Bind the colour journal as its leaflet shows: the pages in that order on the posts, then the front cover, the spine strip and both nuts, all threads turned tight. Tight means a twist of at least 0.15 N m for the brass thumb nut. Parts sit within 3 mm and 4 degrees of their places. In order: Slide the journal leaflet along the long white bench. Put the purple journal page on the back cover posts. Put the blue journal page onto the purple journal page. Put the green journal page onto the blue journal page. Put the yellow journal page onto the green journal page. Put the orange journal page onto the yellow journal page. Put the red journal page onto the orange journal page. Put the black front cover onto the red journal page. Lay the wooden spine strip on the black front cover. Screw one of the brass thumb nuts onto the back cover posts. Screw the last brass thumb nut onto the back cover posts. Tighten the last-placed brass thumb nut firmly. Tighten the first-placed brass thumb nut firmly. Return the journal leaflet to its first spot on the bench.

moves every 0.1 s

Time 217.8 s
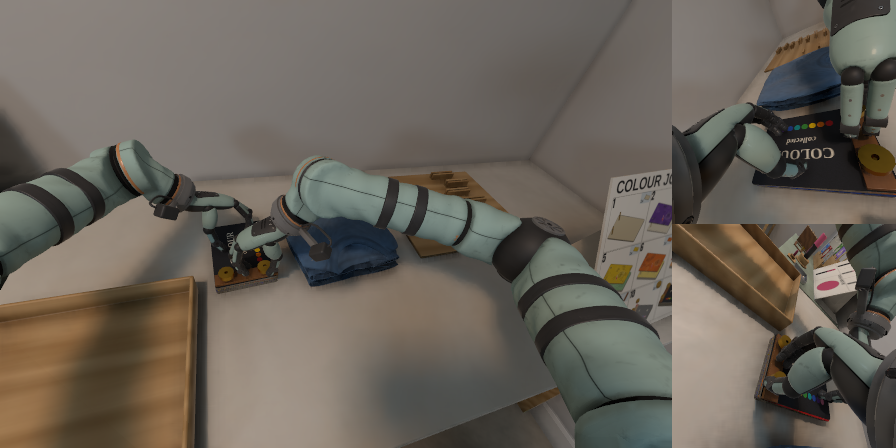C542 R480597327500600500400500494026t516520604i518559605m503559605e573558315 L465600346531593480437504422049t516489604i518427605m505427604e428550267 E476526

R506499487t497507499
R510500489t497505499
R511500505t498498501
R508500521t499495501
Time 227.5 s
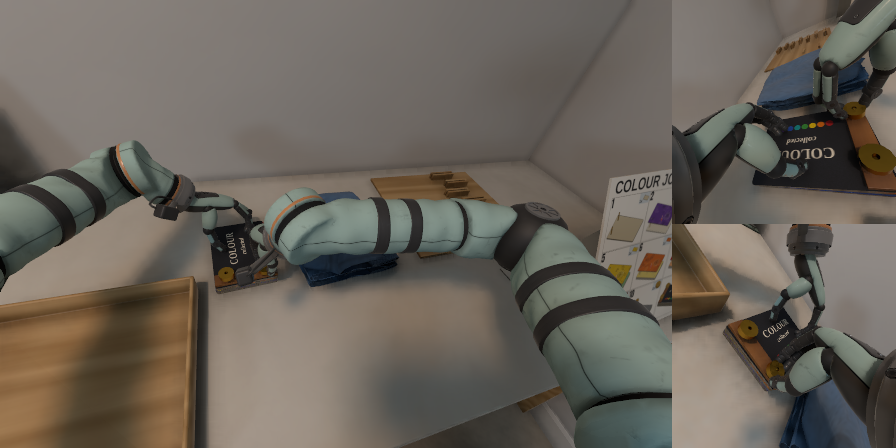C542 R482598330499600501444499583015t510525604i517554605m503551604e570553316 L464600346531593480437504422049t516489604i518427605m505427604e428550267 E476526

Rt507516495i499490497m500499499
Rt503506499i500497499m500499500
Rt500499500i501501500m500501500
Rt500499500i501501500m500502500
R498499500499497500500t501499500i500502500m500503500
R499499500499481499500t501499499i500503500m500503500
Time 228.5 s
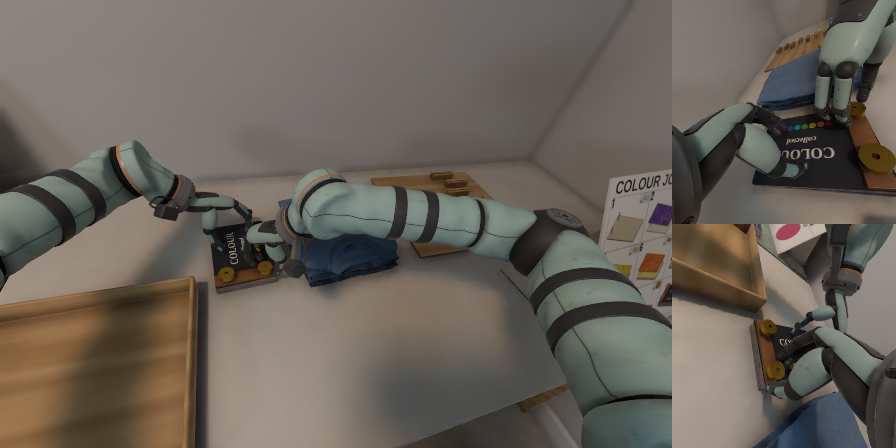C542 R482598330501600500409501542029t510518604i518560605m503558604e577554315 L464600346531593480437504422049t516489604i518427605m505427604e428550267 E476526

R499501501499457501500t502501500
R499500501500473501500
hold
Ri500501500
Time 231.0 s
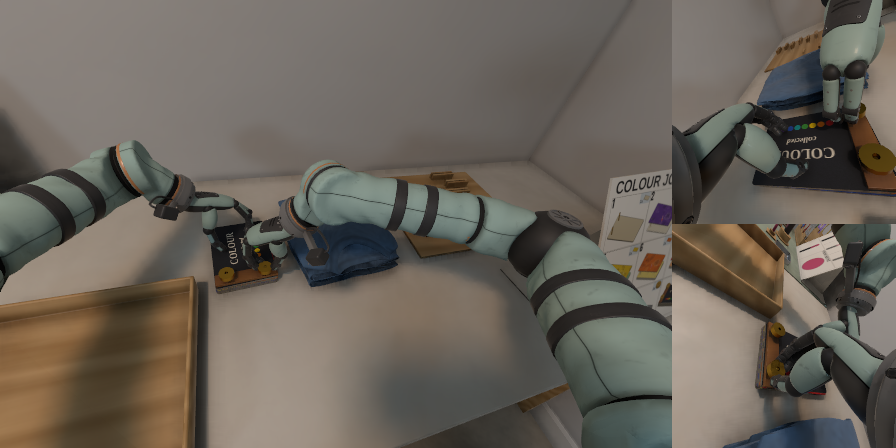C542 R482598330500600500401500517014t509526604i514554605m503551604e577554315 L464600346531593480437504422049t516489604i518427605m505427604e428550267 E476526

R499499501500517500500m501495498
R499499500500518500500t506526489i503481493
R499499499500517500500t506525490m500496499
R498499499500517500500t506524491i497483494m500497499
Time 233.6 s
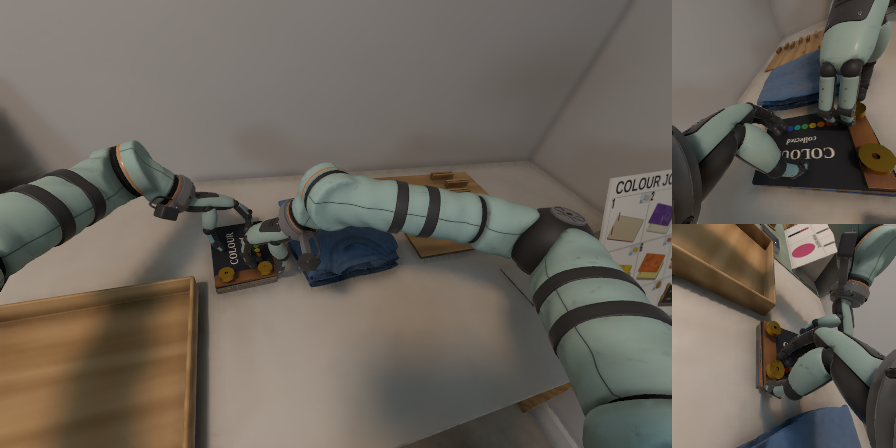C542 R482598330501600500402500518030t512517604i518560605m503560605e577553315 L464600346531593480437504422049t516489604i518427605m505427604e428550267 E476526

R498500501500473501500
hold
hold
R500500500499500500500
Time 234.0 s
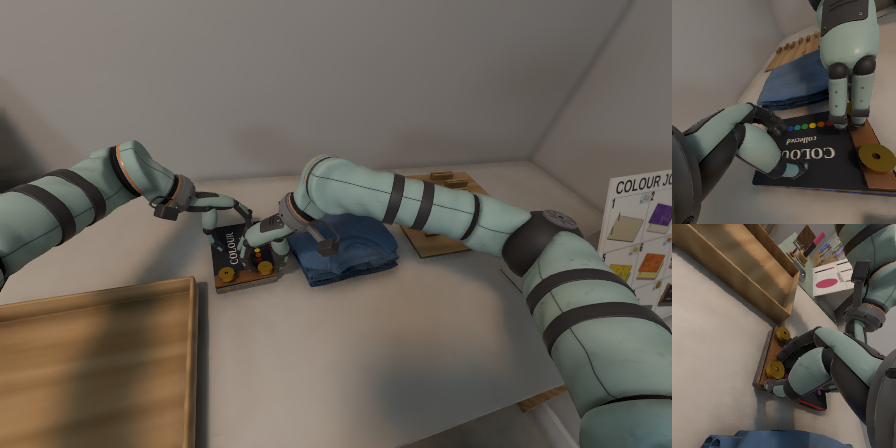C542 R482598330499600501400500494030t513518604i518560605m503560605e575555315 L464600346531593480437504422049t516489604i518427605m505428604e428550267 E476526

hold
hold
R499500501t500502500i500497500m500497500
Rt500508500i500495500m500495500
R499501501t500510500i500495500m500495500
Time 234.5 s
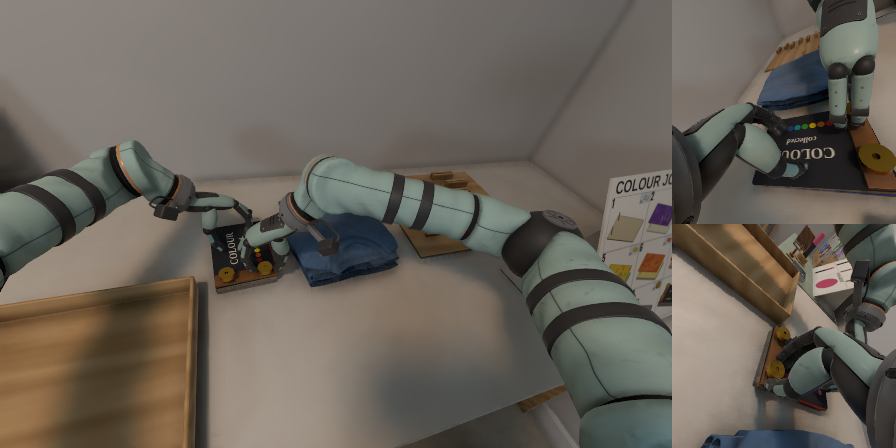C542 R482598330499600500400499494026t513520604i518558605m503558605e575555315 L464600346531593480437504422049t516489604i518427605m505428604e428550267 E476526

Rt500504500i500495500m500495500
Rt500498500i500494500m500495500
Rt500505499i499496499m500498500
Rt502518494i499488496m500496498
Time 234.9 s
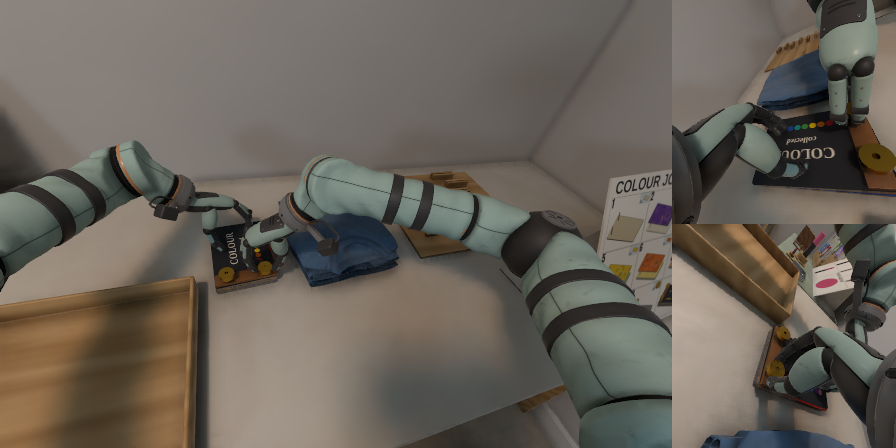C542 R482598330499600500400499494019t513522605i518555606m503553605e575555315 L464600346531593480437504422049t516489604i518427605m505428604e428550267 E476526

R500500500t503530487i499482492m500493496
Rt504533485i499479491m500492496
Ri499478491m500492497
R499499500m501492497
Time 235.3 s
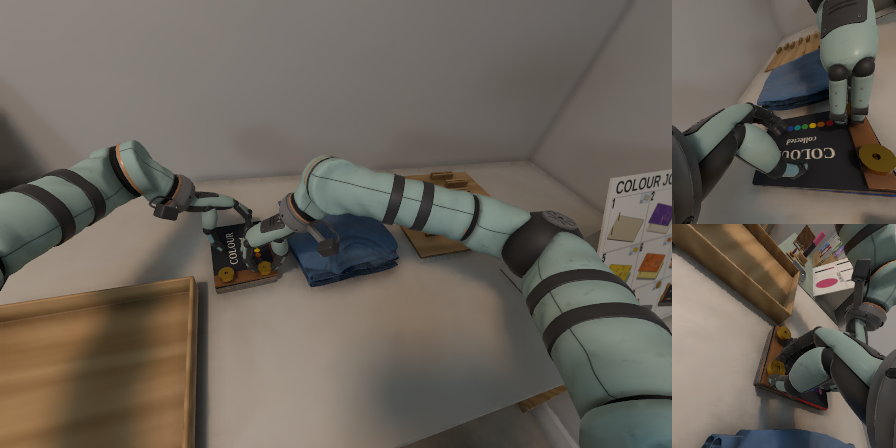C542 R482598330499600500400499494015t512526604i517555605m503551604e575555315 L464600346531593480437504422049t516489604i518427605m505428604e428550267 E476526

hold
R499499500500501499500
R499499500500505500500
R499499500500510500500t505529487i496479492m500493497
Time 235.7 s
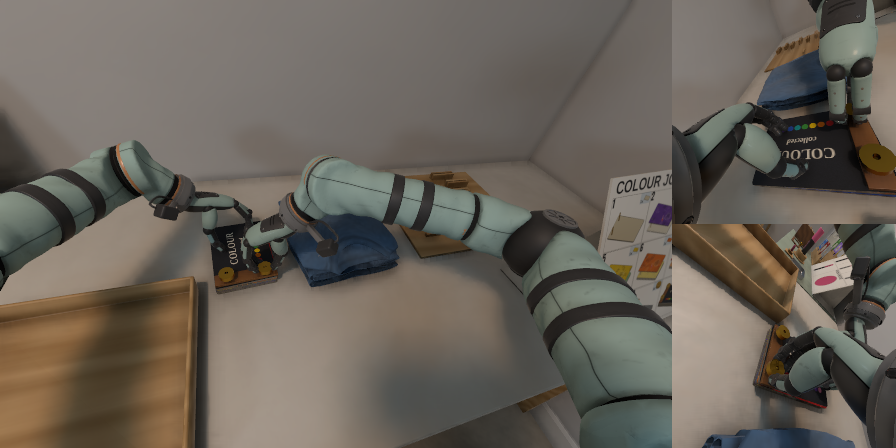C542 R482598331500600500400500496014t512526604i521554605m504551604e576555315 L464600346531593480437504422049t516489604i518427605m505428604e428550267 E476526

R499499499500513500500t505528488i496480492
R499499500500514500500t506527488i496481492m500494497
R499499500500514500500t506521492i498486494m500496498
R499499500500514500500t507517494i498488495m500497498
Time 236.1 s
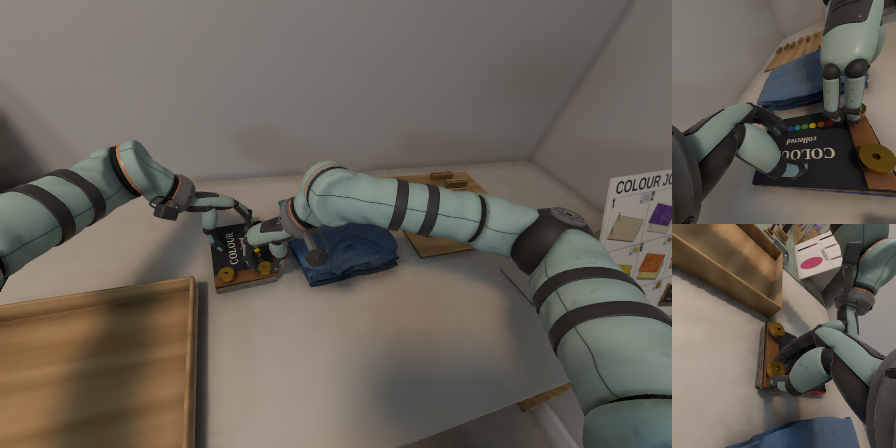C542 R482598330499600500402499518015t510526604i518554605m503552605e577553315 L464600346531593480437504422049t516489604i518427605m505428604e428550267 E476526

R499499501500514500500i499488496
R499499501500513499500t508521492i498486495m500495498
R499499501500513499500t508527488i498482493m500493497
R499499501500514500500t508531486i499478491m501492497
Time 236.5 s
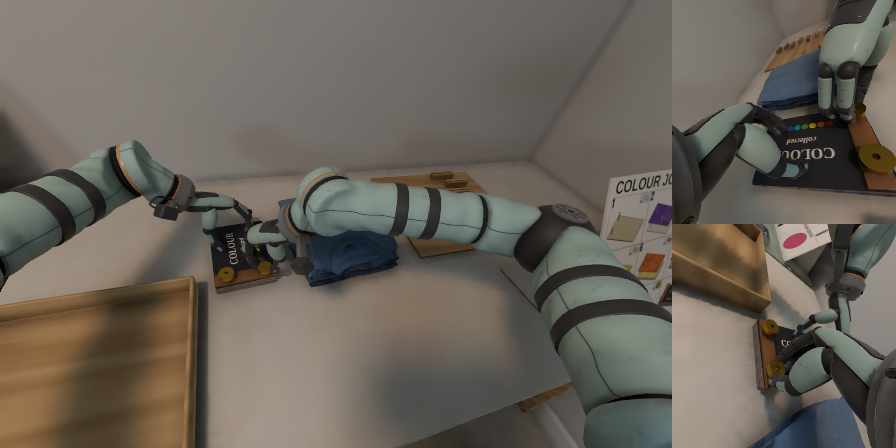C542 R482598330500600500407500538015t511525604i517554605m503551604e577552315 L464600346531593480437504422049t516489604i518427605m505428604e428550267 E476526

R499499500500514500500t508531485
R498499500500514500500
R497499499500513500500i490480491
R497499498500513500500t510527488m500498499
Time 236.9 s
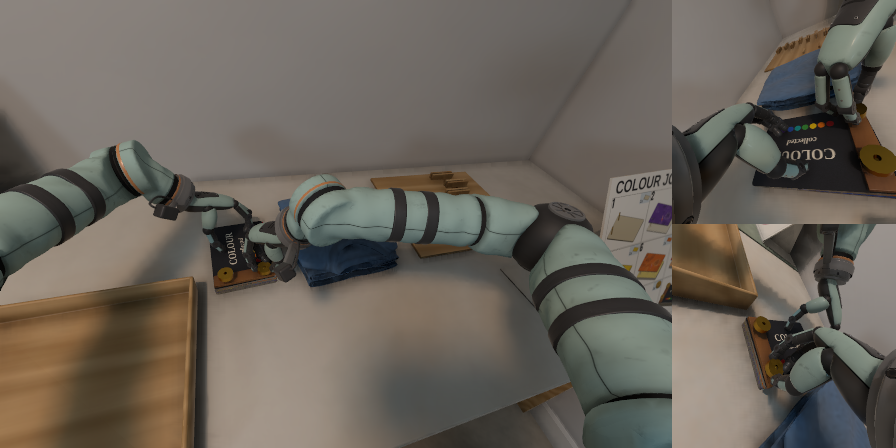C542 R482598331500600500416499554009t509527603i528551604m504548603e576552315 L464600346531593480437504422050t516490604i518427605m505429603e428550267 E476526

R497499499500514500500t512525489i489482491
R497499499500513500500t513522491i489484493m500499500e492496503
Rt514521492i490485493
R498498500499502499500t515519493i491487494m499500500
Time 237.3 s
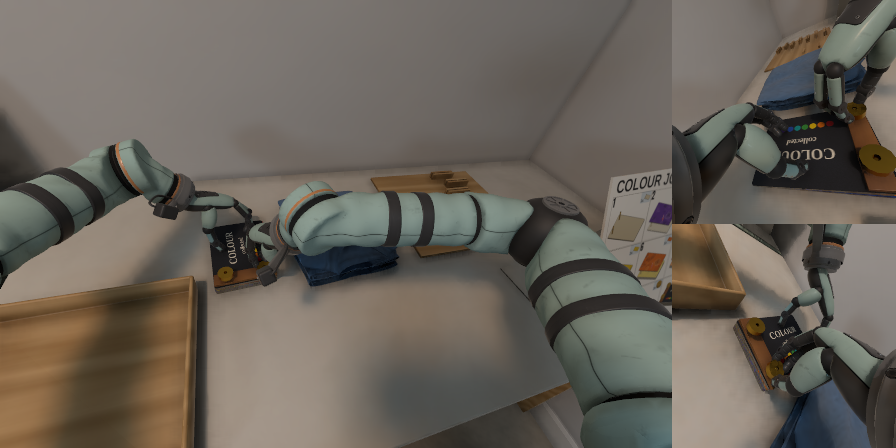C542 R482597330499600501428499569012t508526604i520553605m504549604e574550316 L464600346531593480437504422050t516490604i518427605m505428604e428550267 E476526

Rt514519493i496487495
R498499500500500500500t512519493m500501500
Ri498487495
Rt508523491i499485495
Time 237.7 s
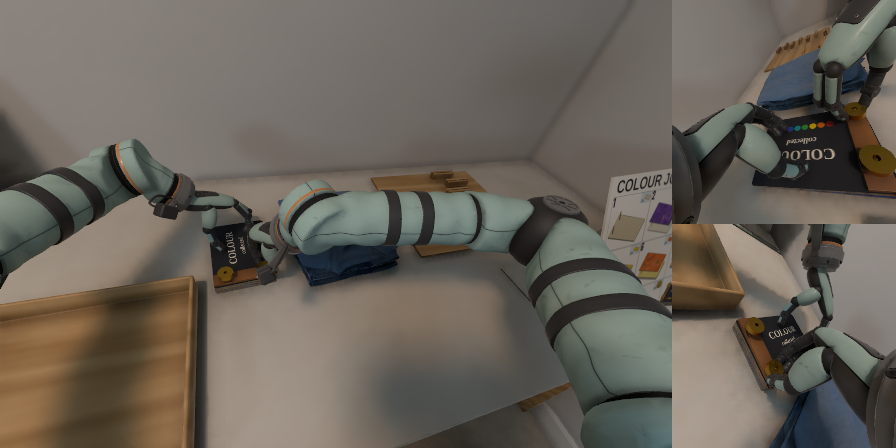C542 R482597330499600500428499570015t514524604i517554605m503550604e574550316 L464600346531593480437504422050t516490604i518427605m505428604e428550267 E476526

R499500500t508527488i500483493m500497499
hold
Ri500482493
Rt508526489
Rt506523491i499484494m500498499
Rt503510497i499493498m500499500
Rt500499500i500501500m500501500
Ri500501500
Rt501499500i500502500m500502500
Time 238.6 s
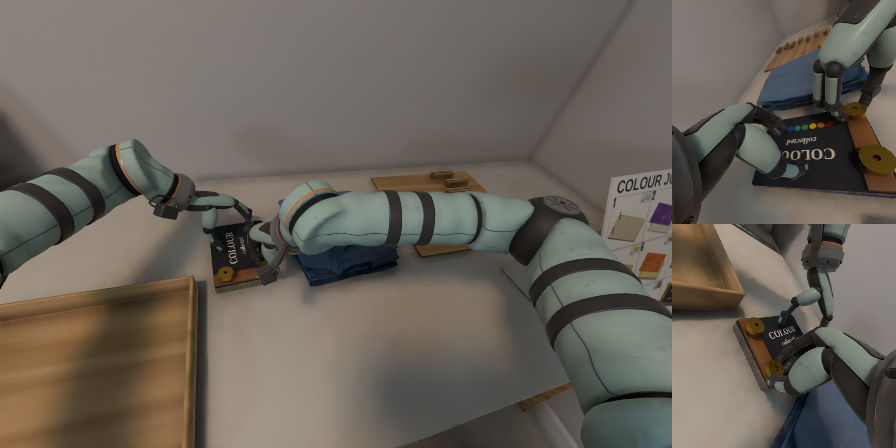C542 R482597330499600501428499570018t513523604i518556605m503551604e574550316 L465600346531593480437504422050t516490604i518427605m505428604e428550267 E476526

Rt501499500i500502500m500503500
Rt501496500i500505500m500506500
Rt501494500i500505500m500507501
Rt500495500i500503500m500507501
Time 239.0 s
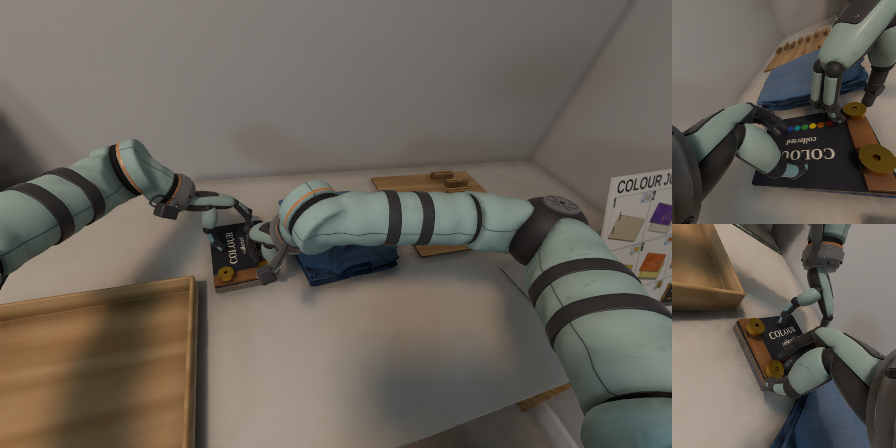C542 R482597330500600500428499570028t514518605i518561605m503557604e574550316 L465600346531593480437504422050t516490604i518427605m505428604e428550267 E476526

Rt499498500
Rt499500500
hold
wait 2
R499499501500485500500
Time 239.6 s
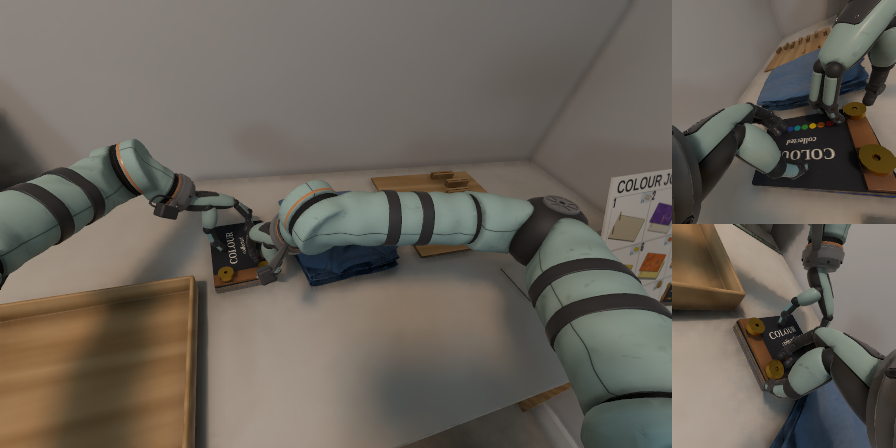C542 R482597330500600500426500567031t513517605i518561605m503560605e574550316 L465600346531593480437504422050t516490604i518427605m505428604e428550267 E476526

R499499500500469500500
R499499501500463500500
R499499501499463500500
R499500501499463500500
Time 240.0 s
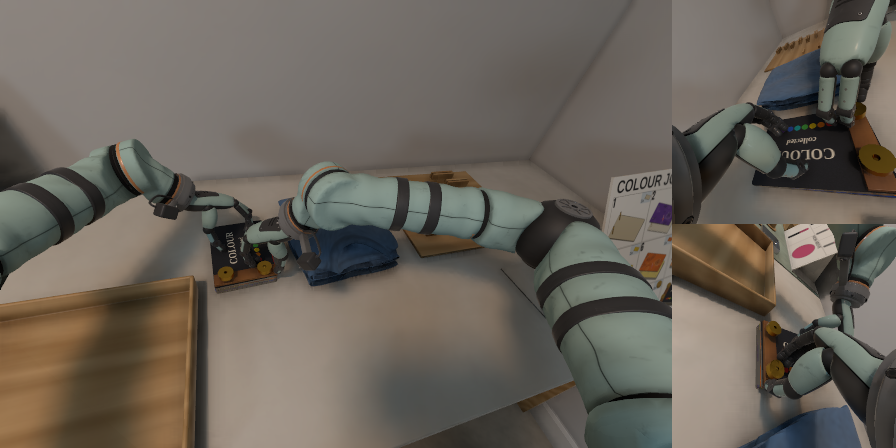C542 R482597330500600500402500519031t513517605i518561605m503560605e577550315 L464600346531593480437504422050t516490604i518427605m505428604e428550267 E476526

R498500500500466501500
R498500500500479501500
R499500500
hold
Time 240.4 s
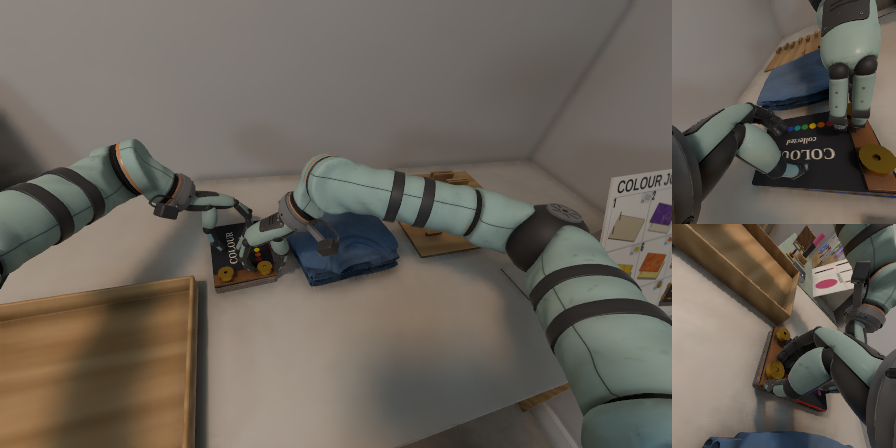C542 R482597330499600500400499494031t513517605i518561605m503560605e576552315 L465600346531593480437504422050t516490604i518427605m505428604e428550267 E476526

hold
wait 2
Rt500506500i500494500m500495500
R500501501t500511500i500489500m500490500
Rt500508499i500495499m501498500
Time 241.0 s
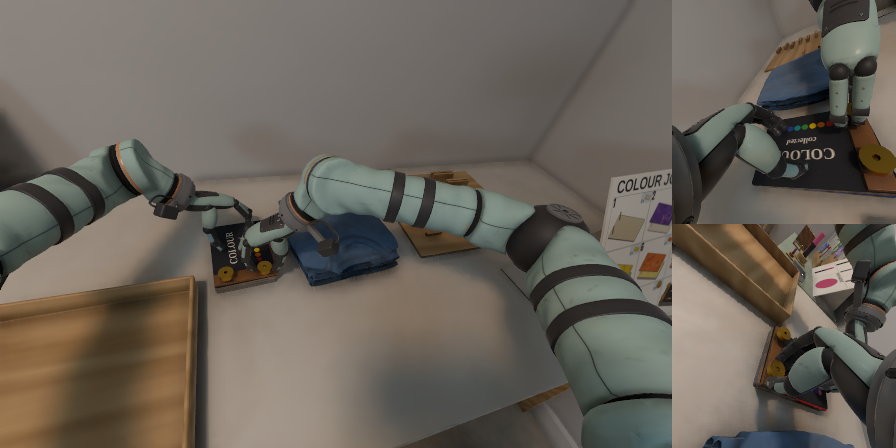C542 R482597330499600500400499494019t513523605i518556606m503554605e576553315 L465600346531593480437504422050t516490604i518427605m505428604e428550267 E476526

Rt500501500i500499500m500499500
R499500500500499499500m500496500
Rt501510497i500491498m500496499
Rt502523492i499483495m501492497
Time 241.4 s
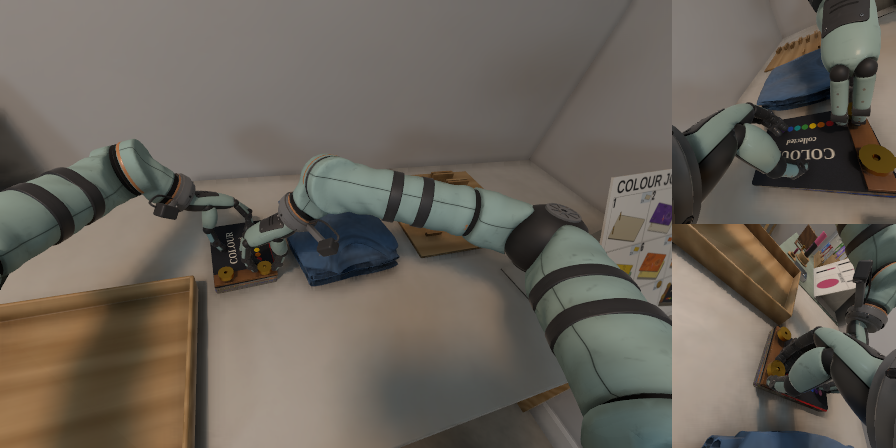C542 R482597330500600500400500493017t513524604i518555605m503552605e575552315 L465600346531593480437504422050t516490604i518427605m505428604e428550267 E476526

Rt504533485i499477491m501491495
hold
Rm500491496
Rt504528488i500480492m500492497
R499498501t504522492i500484494m500495498
R499499501500503500500
R499499500500508500500
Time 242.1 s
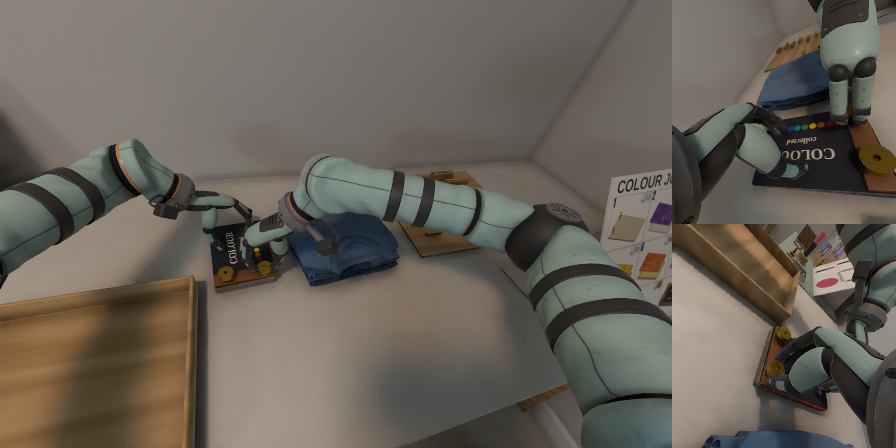C542 R482597330500600500400500494015t512525604i519554605m503551604e576552315 L465600346531593480437504422050t516490604i518427605m505428604e428550267 E476526

R499499500500511500500t504524491i499483494m500494498
R499499500500511500500
R499499500500511500500t505523491i498484494m500494498
R499499500500512500500
